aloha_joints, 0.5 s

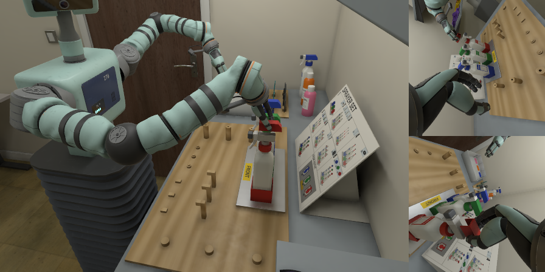R joints 80 33 -38 64 109 -87 -34, 629 -61 283, 42 0 -91, -2 100 -1, 18, tips 12 23 104, 20 53 105, 5 54 105. L joints 58 107 -49 123 117 -52 -12, 428 336 271, 28 20 -94, -57 82 0, 36, tips 13 -15 105, 20 -64 106, 5 -63 105. Torso joints 317. Base. Camera 635 -724 647, -24 82 -52, 97 24 -5
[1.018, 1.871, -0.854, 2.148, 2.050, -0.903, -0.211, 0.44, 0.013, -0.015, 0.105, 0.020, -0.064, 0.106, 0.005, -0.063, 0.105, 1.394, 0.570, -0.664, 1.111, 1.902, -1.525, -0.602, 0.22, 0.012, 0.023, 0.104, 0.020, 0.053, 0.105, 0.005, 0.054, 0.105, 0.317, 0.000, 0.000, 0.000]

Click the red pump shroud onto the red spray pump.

[1.018, 1.871, -0.854, 2.148, 2.050, -0.903, -0.211, 0.45, 0.013, -0.015, 0.105, 0.020, -0.064, 0.106, 0.005, -0.063, 0.105, 1.350, 0.573, -0.673, 1.153, 1.852, -1.478, -0.575, 0.03, 0.014, 0.037, 0.100, 0.019, 0.046, 0.103, 0.005, 0.048, 0.102, 0.317, 0.000, 0.000, 0.000]
